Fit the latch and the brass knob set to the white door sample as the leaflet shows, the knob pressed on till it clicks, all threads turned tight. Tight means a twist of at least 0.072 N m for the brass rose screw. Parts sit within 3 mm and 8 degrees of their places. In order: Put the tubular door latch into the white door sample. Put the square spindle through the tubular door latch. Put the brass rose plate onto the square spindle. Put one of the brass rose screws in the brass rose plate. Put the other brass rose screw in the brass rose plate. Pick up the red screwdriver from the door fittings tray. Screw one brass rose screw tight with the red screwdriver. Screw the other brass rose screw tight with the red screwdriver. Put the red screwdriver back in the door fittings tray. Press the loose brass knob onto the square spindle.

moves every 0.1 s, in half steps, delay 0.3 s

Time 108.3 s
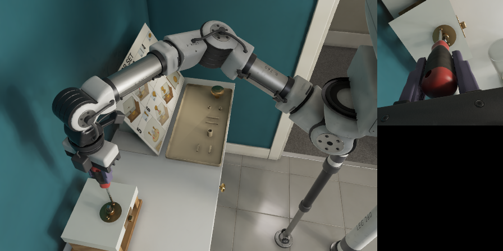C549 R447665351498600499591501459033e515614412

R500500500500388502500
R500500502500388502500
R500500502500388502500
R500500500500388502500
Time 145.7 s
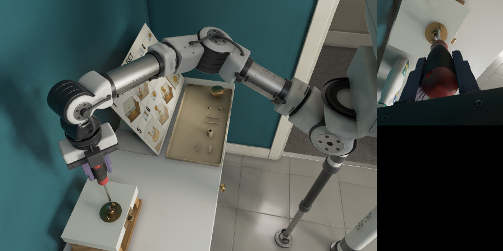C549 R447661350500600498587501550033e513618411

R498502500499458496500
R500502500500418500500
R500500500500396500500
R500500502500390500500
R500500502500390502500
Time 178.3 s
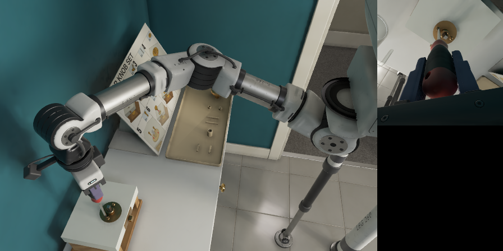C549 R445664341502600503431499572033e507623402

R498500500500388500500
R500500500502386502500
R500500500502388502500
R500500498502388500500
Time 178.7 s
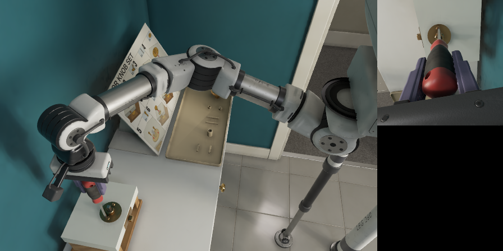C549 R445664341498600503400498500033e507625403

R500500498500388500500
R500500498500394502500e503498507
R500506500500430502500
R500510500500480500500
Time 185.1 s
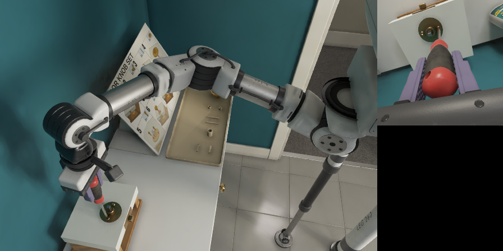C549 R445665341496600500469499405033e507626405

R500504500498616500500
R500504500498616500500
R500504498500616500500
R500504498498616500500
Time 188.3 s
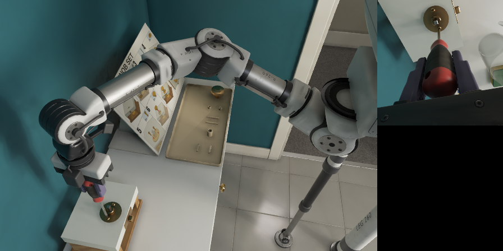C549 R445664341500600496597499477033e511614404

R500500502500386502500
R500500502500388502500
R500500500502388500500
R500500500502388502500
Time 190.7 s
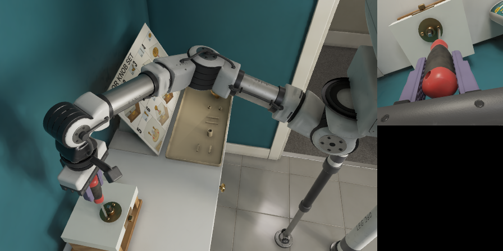C549 R445665341496600499471498404033e507627405

R500504500498614498500
R500504500498614500500
R500504500500614500500
R500504498498614500500
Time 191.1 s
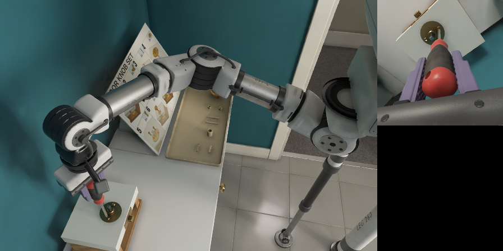C549 R445665341496600502430499428033e507626404

R500504498498614500500
R500504498498616500500
R498504498498616500500
R498504498498614500500
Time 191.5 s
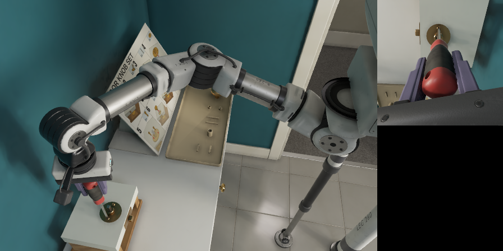C549 R445665341499600504400499500033e508623403

R498504498498614500500
R498504498500614502500e502496502
R498504498500614502500
R498504500500616502500
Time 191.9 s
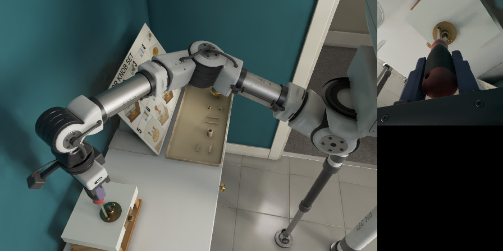C549 R445665341503600503438500579033e508620401

R498504500498616502500
R498504500500614500500
R498504500500614500500
R498504500500614500500
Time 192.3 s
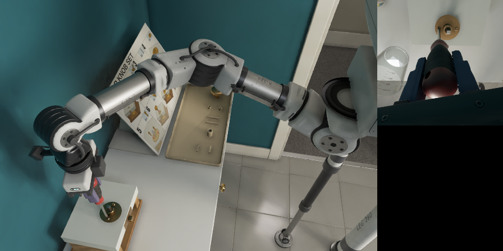C549 R445665341504600500514499599033e509619402

R498504500500614500500
R498504498502614500500e505494503
R496504501502614500500
R496504501500614498500
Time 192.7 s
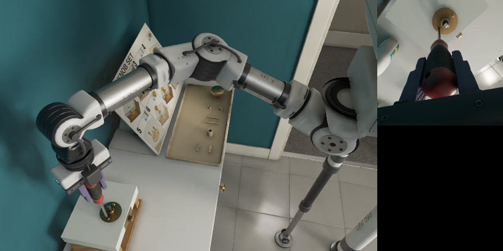C549 R445665341503600496581500558033e511615403

R498504502500608498500
R500504500500570500500
R500504500
hold
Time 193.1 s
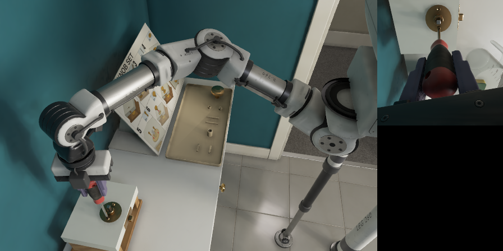C549 R445666341501600495598499482033e512612403

R498504500502500500500
hold
hold
R500494502500494500500
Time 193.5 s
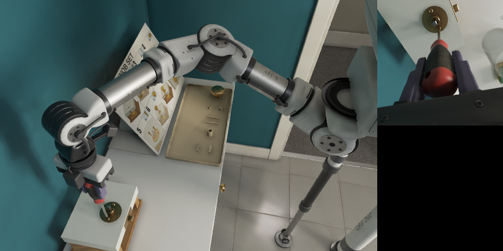C549 R445666340499600496592499462033e512611403

R500488502500482500500
R500488502500446500500
R500494500502410502500
R500500500502390502500
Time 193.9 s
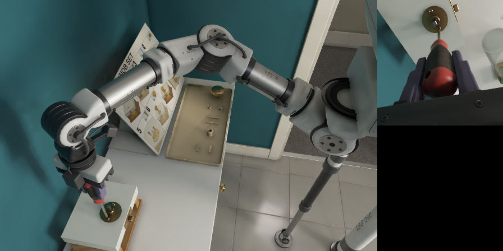C549 R445665340499600496593499462033e512611403

R500500500500388502500
R502500500500388500500
R502498500502388502500
R502500500502388502500
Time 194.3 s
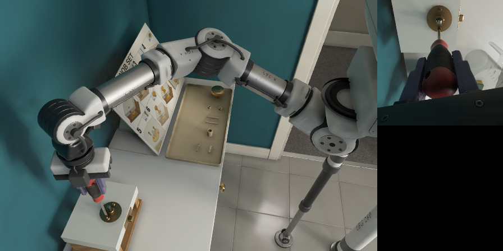C549 R445664341502600497597499525033e511615403

R500500502500388502500
R500500502500386500500
R498500500500386502500
R498500500502388502500
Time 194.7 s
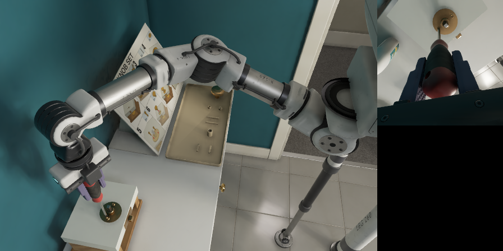C549 R445664341503600499559499581033e509618402

R500500502502388502500
R500500502500388500500
R500500500500388500500
R498500500500388502500
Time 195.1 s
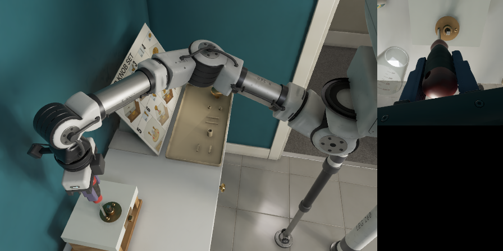C549 R445664341503600502473499596033e508621401

R500500500502386502500
R498500500502386502500
R498500500500388500500
R498502500500388500500
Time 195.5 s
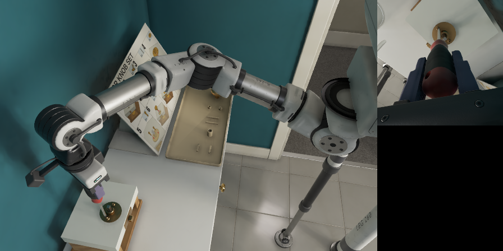C549 R445664341501600503418499557033e507623402

R500500500500388500500
R500500498502386502500
R500500500502388502500
R500500498500388502500
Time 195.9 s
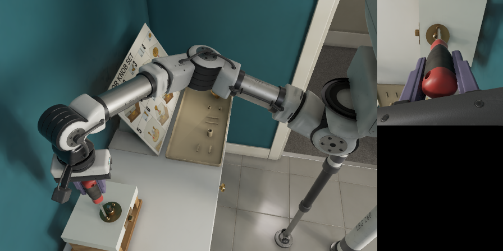C549 R445664341498600503402499481033e507625403

R500500498500394500500
R500506500500430500500
R500512500500478500500
R500510500500538500500
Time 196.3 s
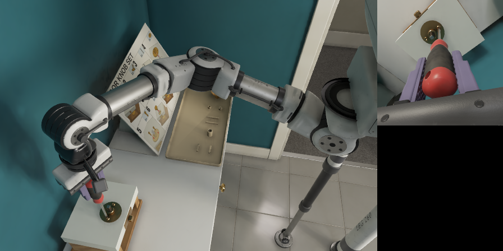C549 R444664341496600501445498416033e507627405

R500504500500580500500
R500504500500602498500e499498494
R500504500500606498500
R500504500498606500500
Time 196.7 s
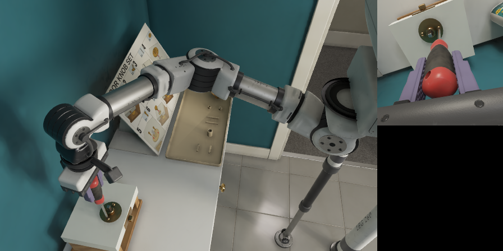C549 R445666341496600500463498407033e507628405

R500504500498606500500
R500504500498606500500
R500504500498606500500
R500504500498606500500
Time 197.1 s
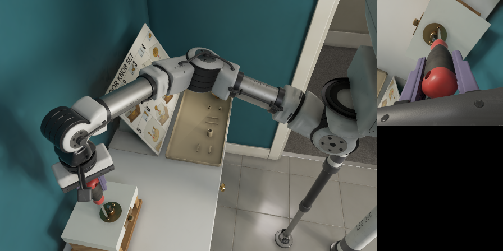C549 R445666341497600503411499455033e507627404

R498504498498606500500
R498504498500606500500
R498504498500608500500
R500504498498608502500
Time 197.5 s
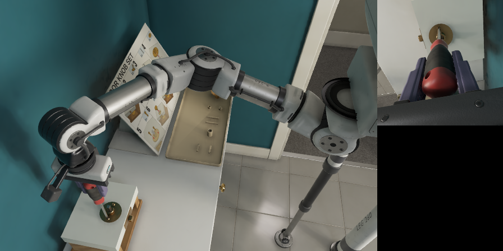C549 R445666341500600503404499528033e507625403

R500504500498606502500
R498504500500606502500
R498504498500606500500
R498504498500606500500
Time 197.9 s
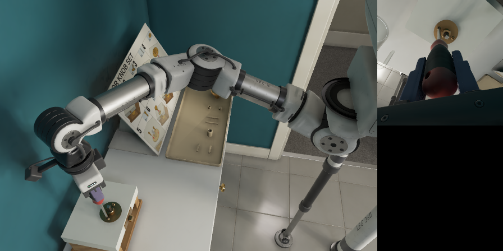C549 R445666341503600502449500586033e507623401

R498504500500606500500e503494506
R498504500500606500500
R498504500500600500500
R498504500500566500500
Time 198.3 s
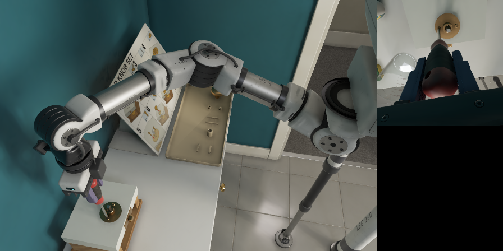C549 R445666341504600499530499595033e508620402

hold
hold
R498504500502500502500
hold
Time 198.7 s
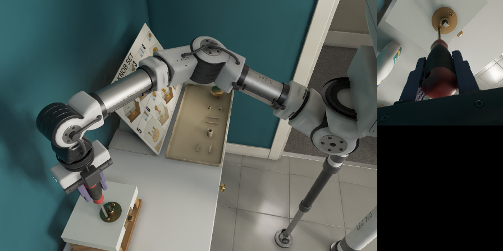C549 R445666340503600497576499565033e509619403

R498504502500506502500
R498504502500538500500
R498504500500568500500
R498504500502556500500
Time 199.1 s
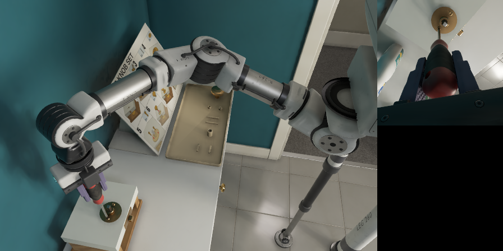C549 R445666340503600497577499564033e509619403

hold
hold
hold
R498486502500496502500
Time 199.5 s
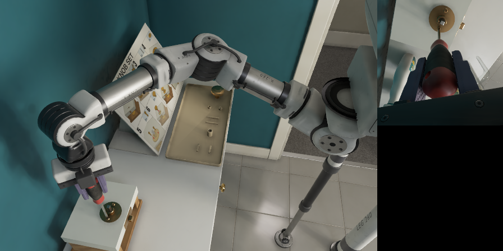C549 R445666340502600496593499536033e510617404

R500466502502492502500
R504440509
R510434518
R522460553500504500500
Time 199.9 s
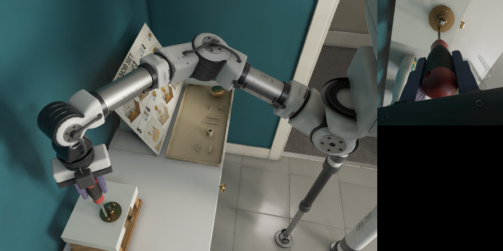C549 R445664341502600496593499536033e510617403

R535492585500510500500
R543512604500512500500
R545516605500512500500
R545518603502512498500e553520592
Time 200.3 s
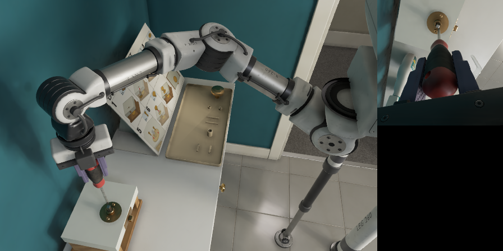C549 R449655350501600497594500535033e516611411

R545518603502514498500e550536588
R543518606500514500500e557532583
R543516606500512500500
R545516605502512500500
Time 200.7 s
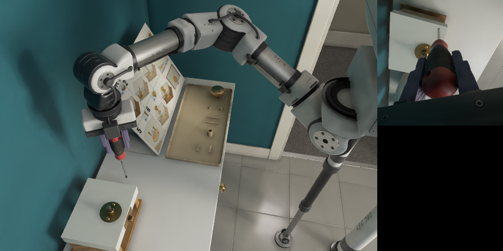C549 R457658369501600497596500528033e524612425

R545516603502512500500
R543518606502512500500
R543516606502512498500
R545516605502514498500
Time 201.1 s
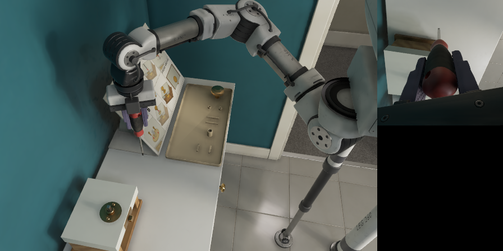C549 R466661390500600498598500519033e538616441

R545516603500514500500
R545516603500514500500e577520538
R543516604502512500500e572524533
R543518606502512500500e572506523
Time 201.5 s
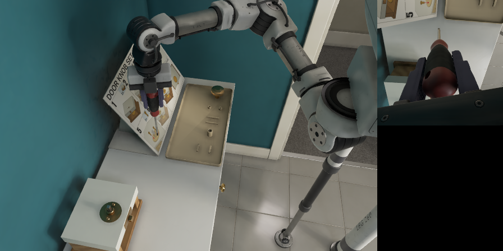C549 R475665412501600498600500510033e553618451

R543518604502512500500e572498516
R545520603502512500500
R545526603502512500500
R542534602502514500500
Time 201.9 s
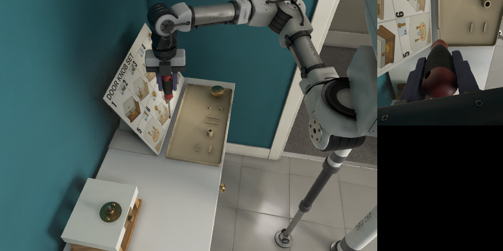C549 R485669436500600499600500500033e572621459

R541540598500514500500
R539546596502514500500
R539550594502512500500
R538554590502512500500
